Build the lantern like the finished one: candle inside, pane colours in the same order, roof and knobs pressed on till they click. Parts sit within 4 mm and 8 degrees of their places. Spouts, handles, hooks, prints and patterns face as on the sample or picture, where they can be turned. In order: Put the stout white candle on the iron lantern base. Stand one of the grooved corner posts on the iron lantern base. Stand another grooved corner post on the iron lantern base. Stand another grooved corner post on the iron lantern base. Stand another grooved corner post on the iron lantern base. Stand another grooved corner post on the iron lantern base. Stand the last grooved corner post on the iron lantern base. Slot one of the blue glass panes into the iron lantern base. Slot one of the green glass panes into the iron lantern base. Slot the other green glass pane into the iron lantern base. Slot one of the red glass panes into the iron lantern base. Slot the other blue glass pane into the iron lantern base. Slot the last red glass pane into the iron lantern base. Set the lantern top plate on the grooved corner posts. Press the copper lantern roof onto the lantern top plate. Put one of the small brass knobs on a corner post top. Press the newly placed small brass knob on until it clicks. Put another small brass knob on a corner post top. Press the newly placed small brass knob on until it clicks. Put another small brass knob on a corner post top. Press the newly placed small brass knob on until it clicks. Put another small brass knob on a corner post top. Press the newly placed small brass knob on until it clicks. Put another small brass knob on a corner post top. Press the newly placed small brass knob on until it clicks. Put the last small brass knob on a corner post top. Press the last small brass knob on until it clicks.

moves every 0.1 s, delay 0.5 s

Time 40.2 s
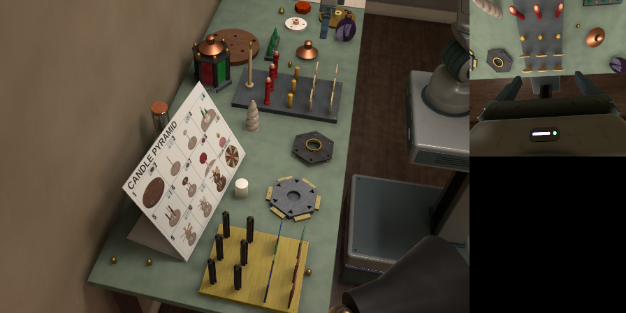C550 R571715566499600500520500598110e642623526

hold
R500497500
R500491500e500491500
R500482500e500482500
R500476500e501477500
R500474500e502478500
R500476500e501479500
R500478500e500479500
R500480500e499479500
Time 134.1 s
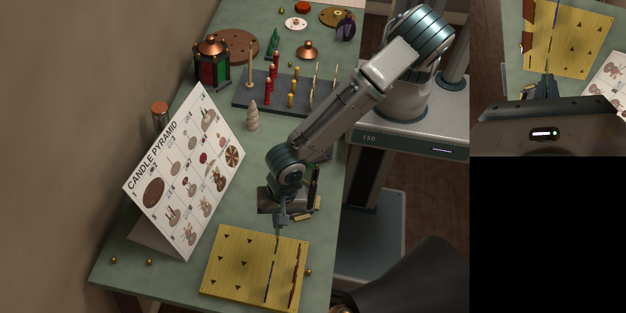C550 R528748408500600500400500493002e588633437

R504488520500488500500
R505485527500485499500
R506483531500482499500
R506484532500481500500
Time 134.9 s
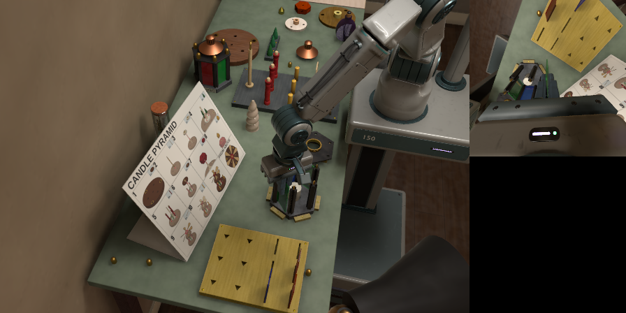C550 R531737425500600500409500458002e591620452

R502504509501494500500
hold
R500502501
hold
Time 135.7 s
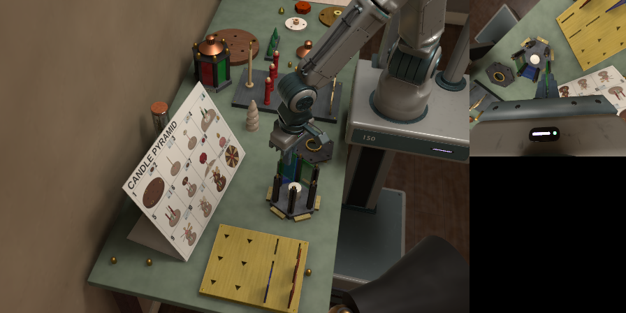C550 R535732443500600500431500428002e593612467

R500504500
R501509499
R501512499e495505491
R500512500e495505491
R500510500e495504493
R500508500e496504496
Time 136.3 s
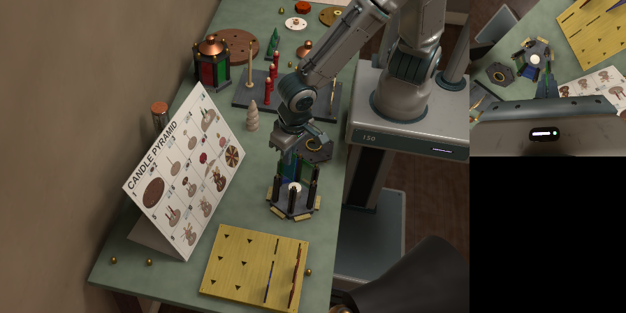C550 R535732443500600500431500428002e593612467

R500507500e497503497
R500506500e497503497
R500505500
R500504500
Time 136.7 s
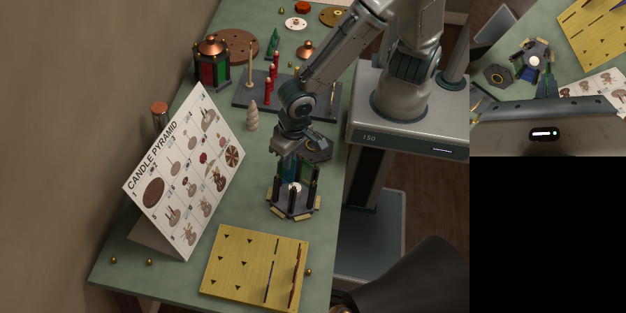C550 R535737443500600500431500428002e591613464

hold
hold
hold
R500512500
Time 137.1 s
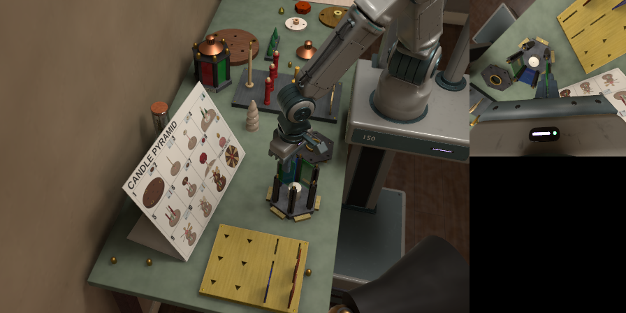C550 R535740443500600500431500428002e590615462

R500524500
R500535500
R500539500
R500539501
R500535500
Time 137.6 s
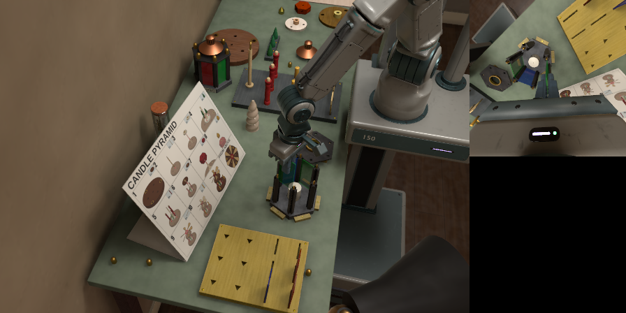C550 R535741443500600500431500428002e589615462

R500526500
R500516500
R500507500
hold
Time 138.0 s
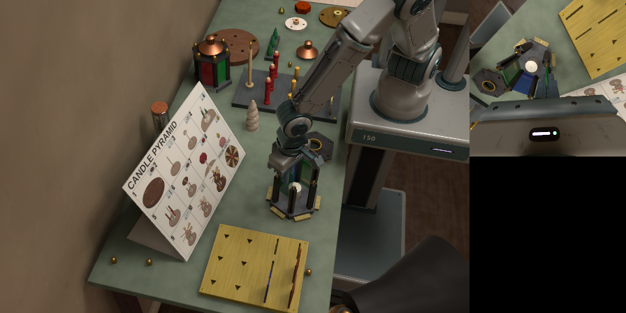C550 R535753443500600501431500428002e581621456

hold
hold
R500499500500500500516
hold
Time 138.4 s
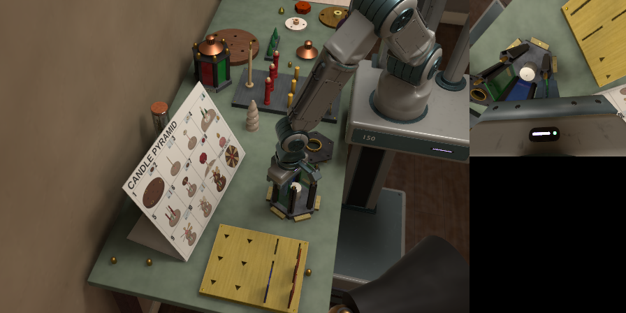C550 R535765443500600500431500428002e573628453

hold
hold
R500493500e506496500
R500480500e515488504
R500467499e523481508
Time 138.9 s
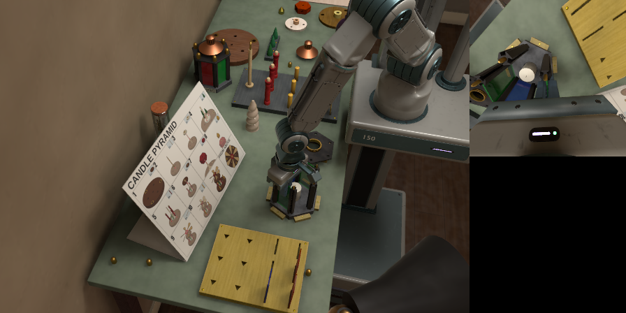C550 R535765443500600500431500428013e573628453

R501459498500502500500e528478511
R501463491500506500500e526483507
R502475480500512500500e521493496
R502488470500516500507e516502486
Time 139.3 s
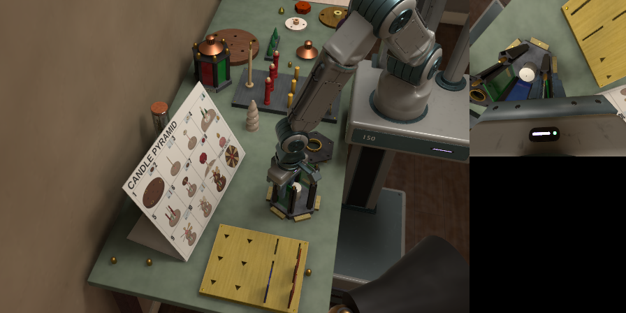C550 R535765443500600500431500428018e574628453

R503495465500518500500e513507480
R503499465500519500500e511510479
R503501466500520500500e510512478
R502503469500518500500
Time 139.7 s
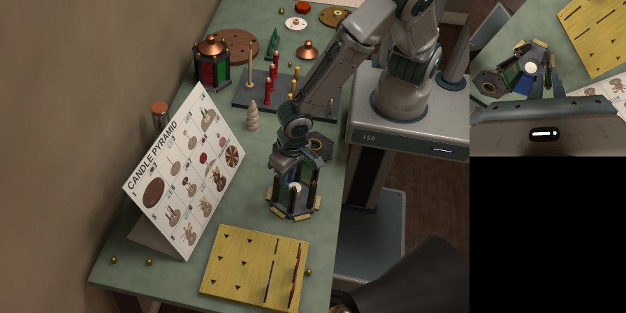C550 R535750441499600500428500431018e584620457

R502502474500515500500
R502502481500511500500
R501501487499508500500
R501503485500508500500
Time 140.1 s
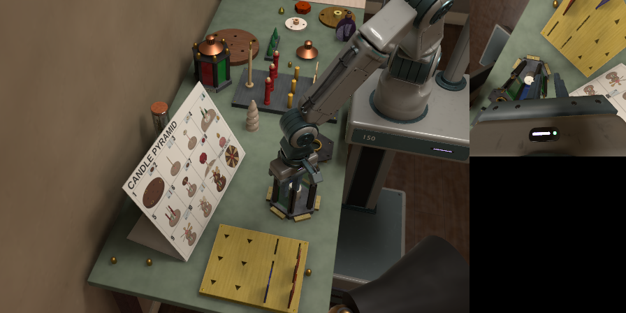C550 R536746428500600500413500451025e590622450

R502504478500512500500
R503505470500516500500
R503506467500519500500
R503507467500520500500
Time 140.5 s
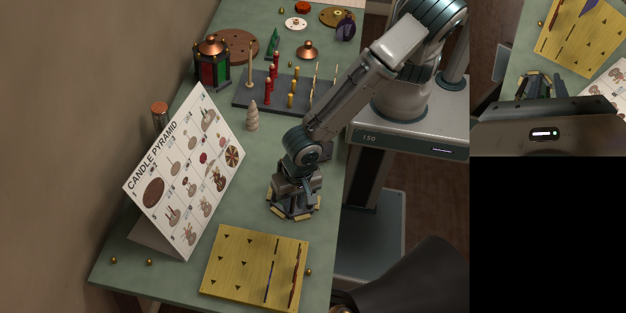C550 R537747417500600500404500471025e593626443

R503510465500520500500e510522477
R503514468500518501500e508524478
R502519473500514501500e504524480
R501526483499510500500e499523484
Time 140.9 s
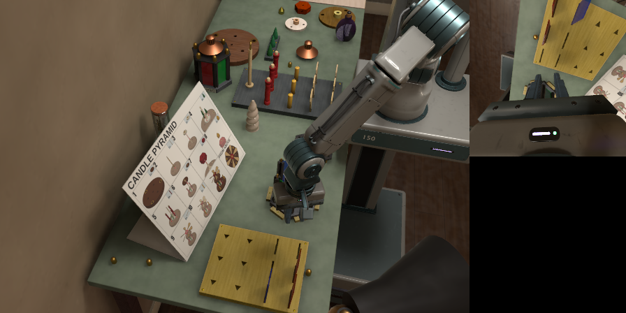C550 R538749408500600500401500487025e595630437

R500534493
R500534499
R500525500
R500513500
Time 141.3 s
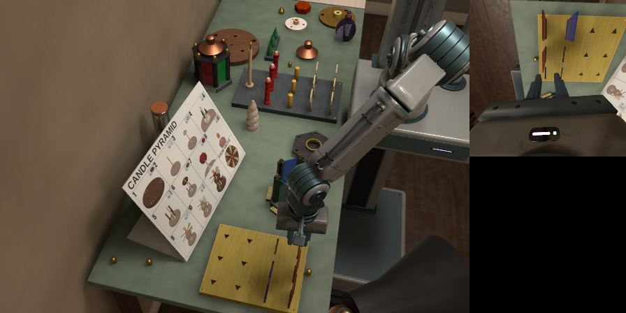C550 R539753394500600501401500515025e598639428

hold
hold
hold
R500500500
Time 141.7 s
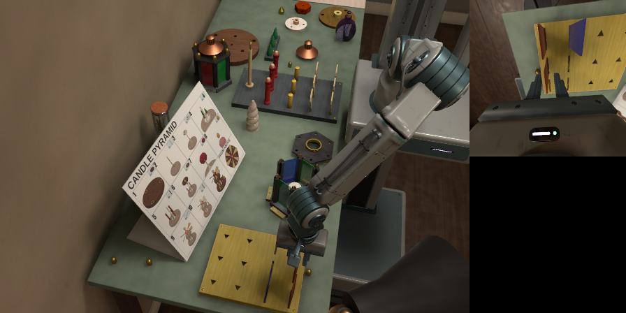C550 R539764390500600500403500524025e596648422

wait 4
R500501501500500500475
hold
hold
hold
R500497500
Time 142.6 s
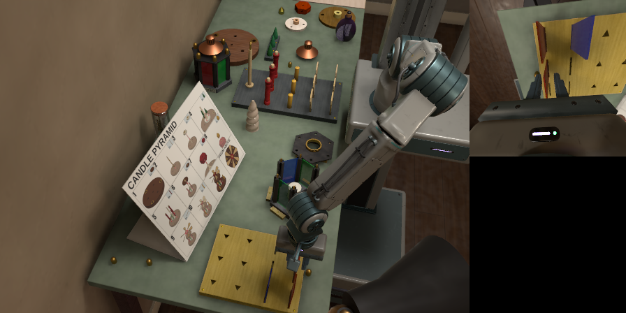C550 R539769390500600500403500524025e595650421

R500486500
R500471502
R499458509
R498452519e511467520
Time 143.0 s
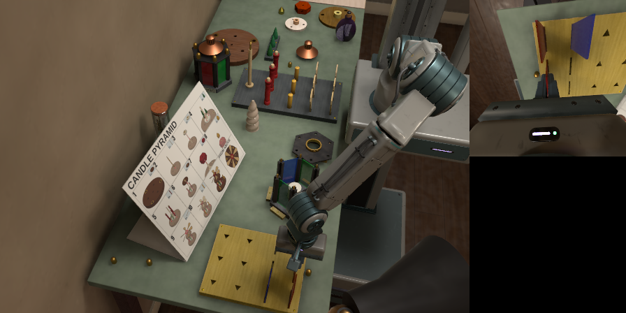C550 R539769390500600500403500524002e595650421

R496453530
R495459539
R494466546
R493471548
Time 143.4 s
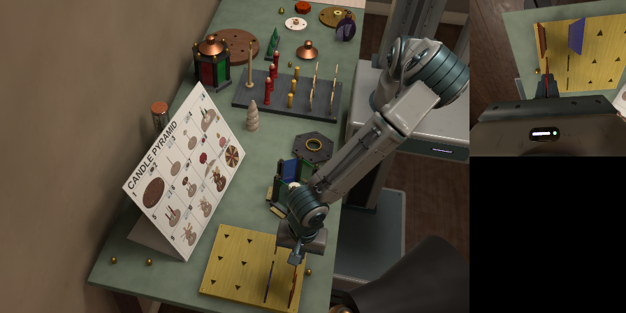C550 R539761390500600500403500524002e597647423

R494478544
R496484536
R497490526
R497492520e502493509
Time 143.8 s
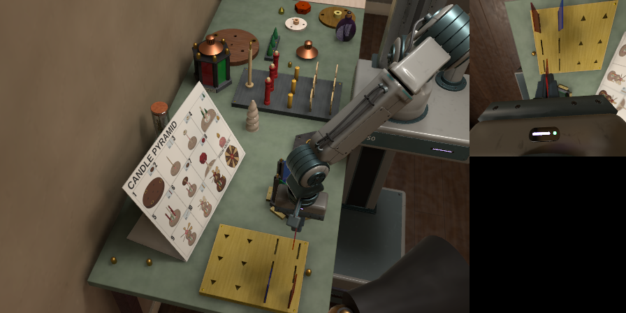C550 R538743404500600499403500524002e600632433

R496491527
R495488538
R494487549
R493488554
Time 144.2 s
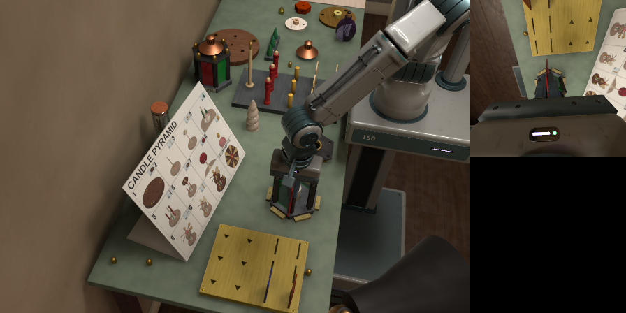C550 R536735419500600499403500524002e600622445

R493495550
R494503542
R496509527
R499511513e494504496
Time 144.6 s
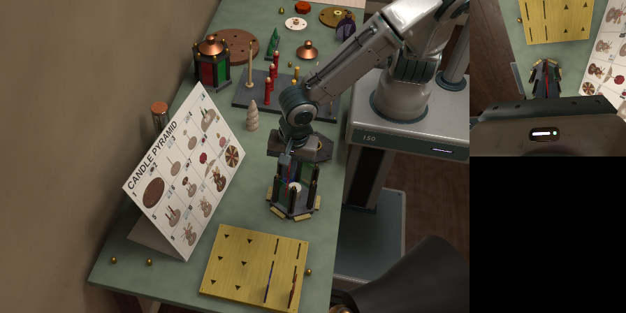C550 R534730434500600500403500524002e600617451

R500508504
hold
hold
hold
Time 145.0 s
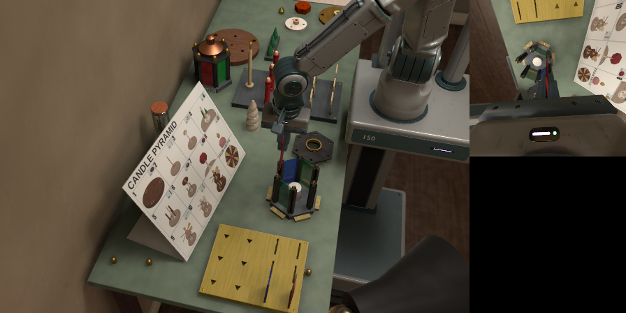C550 R532729453500600500403500524002e597612462

hold
hold
hold
R500505499
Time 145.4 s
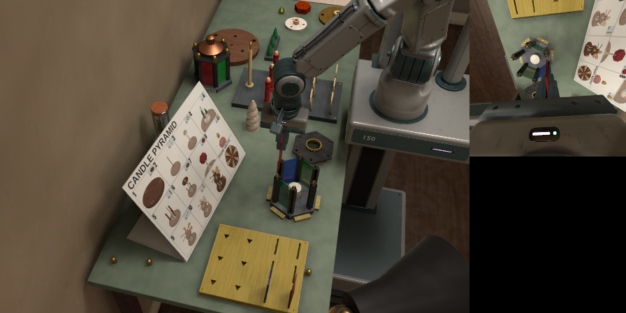C550 R531732455500600500403500524002e596614461

R500510499
R500512499
R500511500
R500509500
R500508500
R500507501
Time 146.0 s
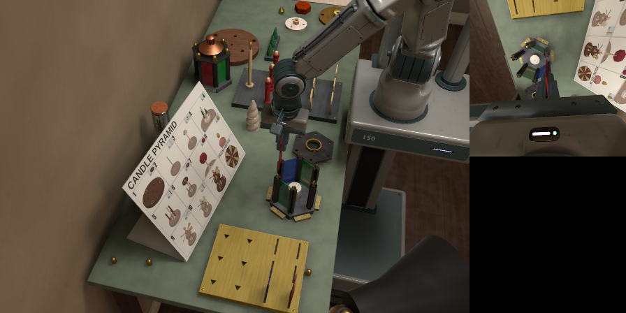C550 R532733455500600500403500524002e595614460

R500506500
R500505500
R500504500
hold
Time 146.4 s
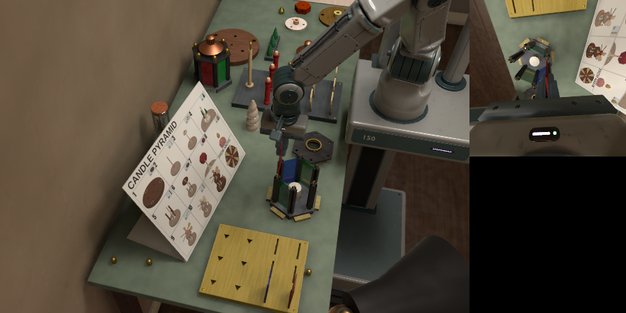C550 R532738454500600500403500524002e593616458

hold
R500500500
hold
R500502500
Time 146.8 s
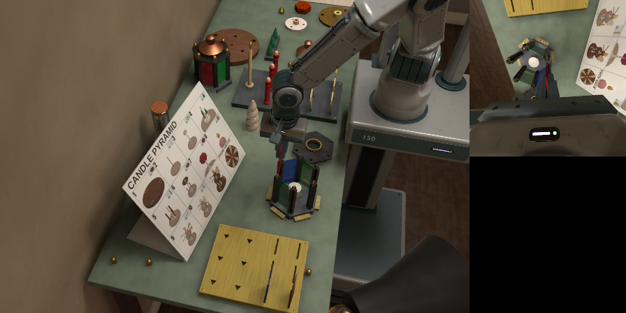C550 R532740454500600500403500524002e591617457

R500512500
R500523500
R500534500
R500539500
R500539501
R500535500e476520490
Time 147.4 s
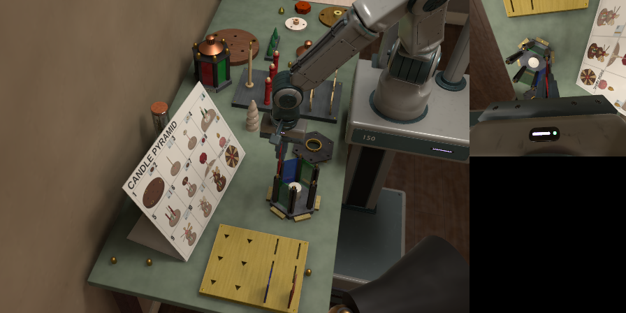C550 R531741454500600500403500524002e591617457

R500526500
R501516500
R500507500
hold
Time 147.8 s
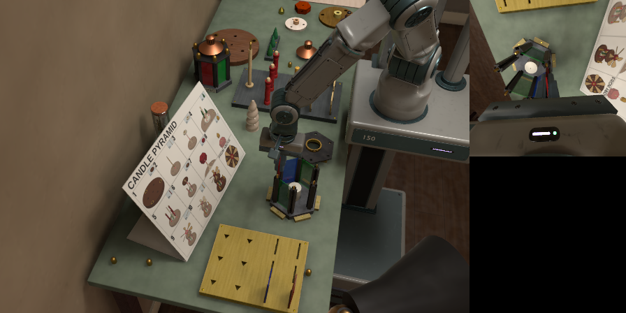C550 R531756454500600500403500524002e582623453

hold
hold
hold
R500499500500500500516
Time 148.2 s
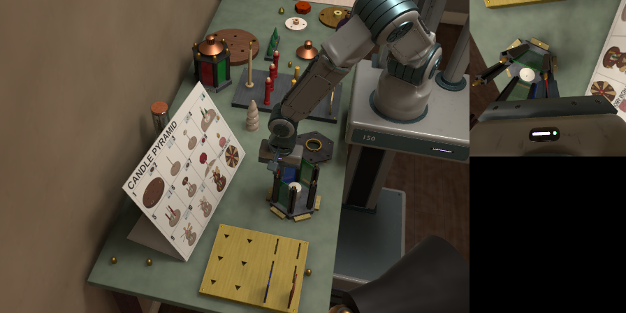C550 R531765455500600500403500524002e574630450

hold
hold
hold
R500498500
R500488500
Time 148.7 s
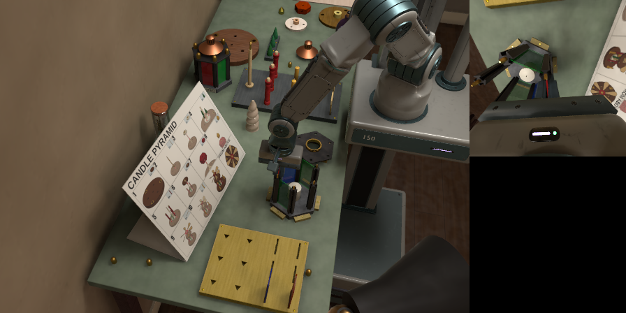C550 R531766454500600500403500524004e574630450

R500475500
R501465500
R500462497
R498468485
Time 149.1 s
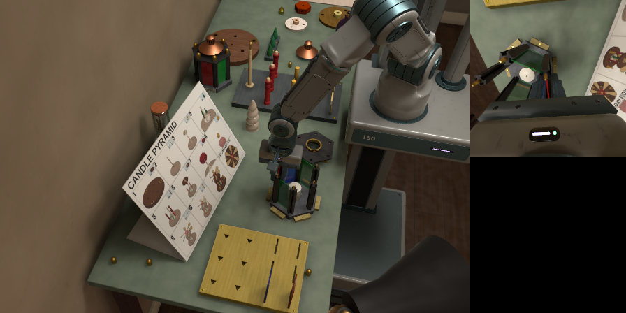C550 R531765454500600500403500524018e574630450

R496477470500500500507
R494488456e515507480
R493496449
R493501446
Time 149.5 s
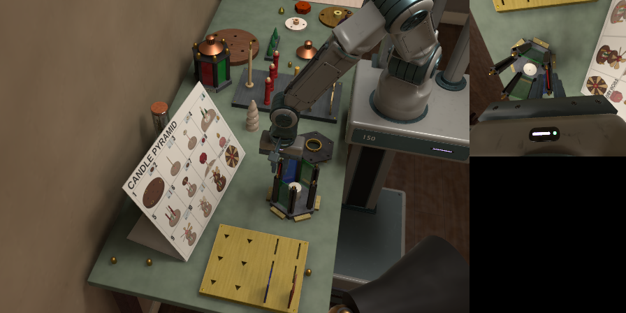C550 R532754454500600500403500524018e580625452

R493503446
R493504446500500500500
R493505445e503524474
R493506446e502526475
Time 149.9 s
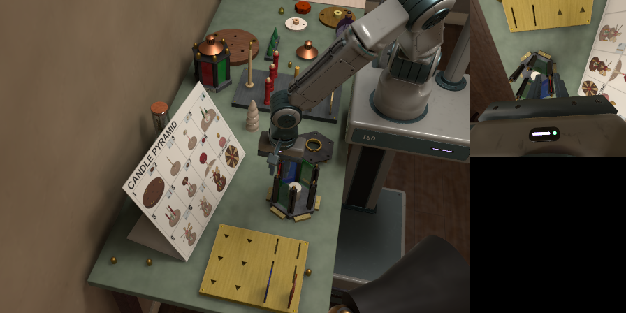C550 R530746441500600500403500524025e589622449

R493506446e500527477
R493507446e497528478
R493508446e495530479
R493510448e494533480
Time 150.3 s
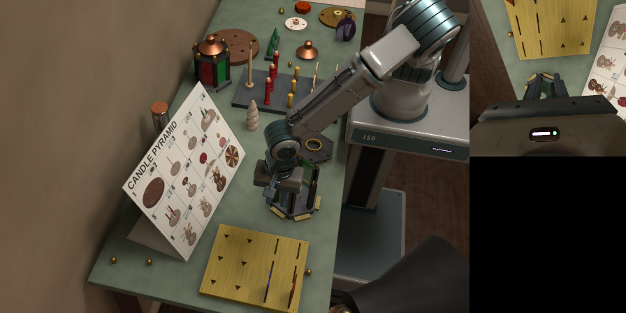C550 R527747419500600500403500524025e590630439

R493513452
R495518463
R497524476
R499529489
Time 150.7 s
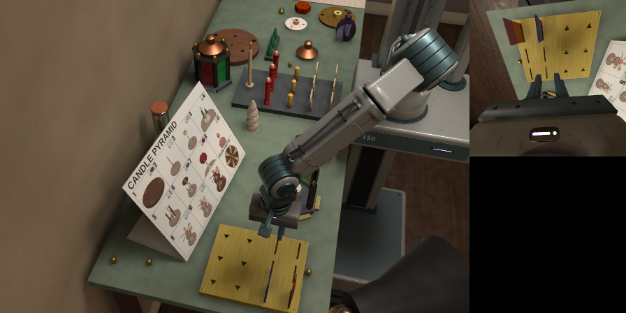C550 R524750396500600500403500524025e590642429

R499532497
R499527501
R500518500
R500507500
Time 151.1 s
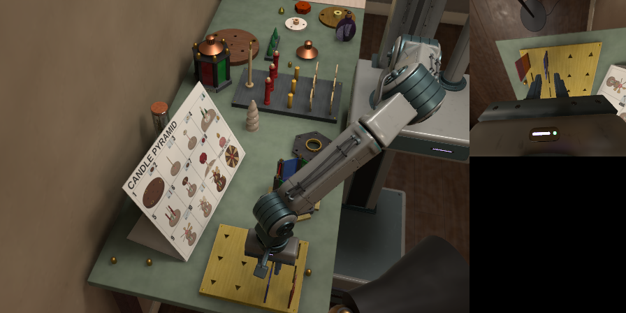C550 R521756378500600501403500524025e587656421

R500502500
hold
hold
hold
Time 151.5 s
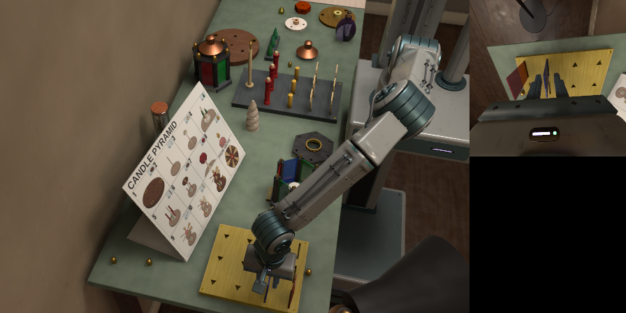C550 R521768377500600500403500524025e584664418

hold
hold
hold
R500501500500500500475
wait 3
R500498500
